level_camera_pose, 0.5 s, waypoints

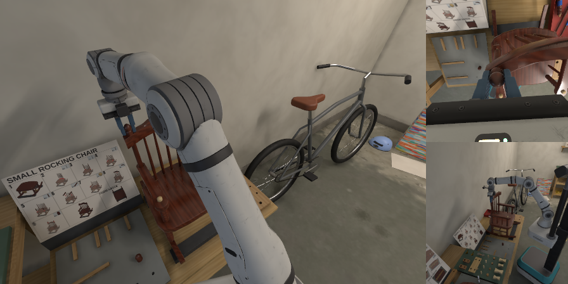R -296 388 536, 0 100 1, 82 0 58, 24. Base. Camera 907, 0 64 77, 100 0 0
R426597384500600501582500558024 B500500500

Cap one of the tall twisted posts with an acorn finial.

R426596384500600500582500558001
